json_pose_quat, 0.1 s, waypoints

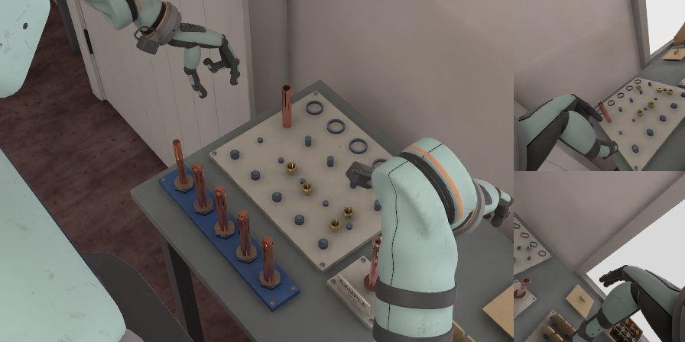R 449 -130 269, 0 0 -100, 100 0 0, 81, tips 13 -10 103, 18 89 104, 3 90 105. L 452 349 133, -4 -36 -93, -98 18 -3, 25, tips 13 -13 104, 13 -65 106, 5 -37 62. Base. Camera 2 -404 998, 35 52 -78, 80 -60 -4
{"right": {"position": [0.449, -0.130, 0.269], "rotation": [0.000, -0.707, -0.707, 0.002], "gripper": 0.081, "thumb": [0.013, -0.010, 0.103], "index": [0.018, 0.089, 0.104], "middle": [0.003, 0.090, 0.105]}, "left": {"position": [0.452, 0.349, 0.133], "rotation": [0.135, 0.627, -0.756, 0.129], "gripper": 0.025, "thumb": [0.013, -0.013, 0.104], "index": [0.013, -0.065, 0.106], "middle": [0.005, -0.037, 0.062]}, "base": [0.000, 0.000, 0.000]}

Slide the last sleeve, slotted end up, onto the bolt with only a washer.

{"right": {"position": [0.448, -0.130, 0.269], "rotation": [0.000, -0.707, -0.707, 0.001]}, "left": {"position": [0.537, 0.321, 0.128], "rotation": [0.086, 0.730, -0.671, 0.096], "index": [0.013, -0.065, 0.105]}, "base": [0.000, -0.001, 0.000]}
